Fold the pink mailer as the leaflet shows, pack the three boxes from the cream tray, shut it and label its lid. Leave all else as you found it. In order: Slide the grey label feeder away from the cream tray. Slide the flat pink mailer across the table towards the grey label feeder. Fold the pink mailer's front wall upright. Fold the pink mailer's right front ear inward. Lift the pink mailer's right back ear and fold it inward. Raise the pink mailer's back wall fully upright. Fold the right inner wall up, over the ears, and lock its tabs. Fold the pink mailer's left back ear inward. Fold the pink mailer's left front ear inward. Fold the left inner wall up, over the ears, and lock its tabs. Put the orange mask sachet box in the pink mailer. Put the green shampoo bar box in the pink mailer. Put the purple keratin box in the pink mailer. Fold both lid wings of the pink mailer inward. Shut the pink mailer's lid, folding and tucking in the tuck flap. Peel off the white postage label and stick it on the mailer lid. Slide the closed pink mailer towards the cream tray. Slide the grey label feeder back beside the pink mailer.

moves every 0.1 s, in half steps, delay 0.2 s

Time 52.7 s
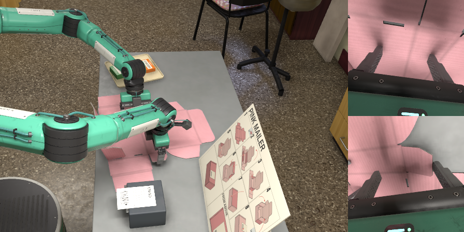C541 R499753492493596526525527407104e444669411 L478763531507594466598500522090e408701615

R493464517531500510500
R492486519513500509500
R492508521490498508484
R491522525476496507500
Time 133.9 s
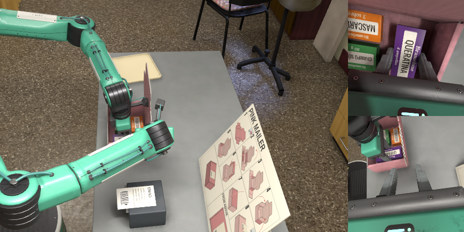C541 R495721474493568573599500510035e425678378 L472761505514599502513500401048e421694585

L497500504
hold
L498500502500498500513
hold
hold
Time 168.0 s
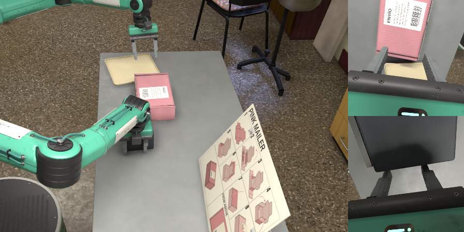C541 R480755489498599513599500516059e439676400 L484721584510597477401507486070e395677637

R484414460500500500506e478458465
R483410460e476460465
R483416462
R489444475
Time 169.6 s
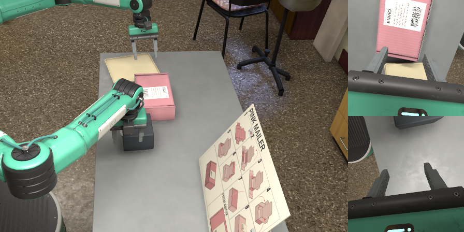C541 R476729475498599513599500516070e431665387 L484721584510597477401507486070e395677637

hold
hold
hold
hold
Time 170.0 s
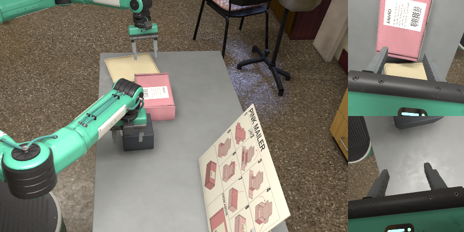C541 R476729475498599513599500516070e431665387 L484721584510597477401507486070e395677637

done
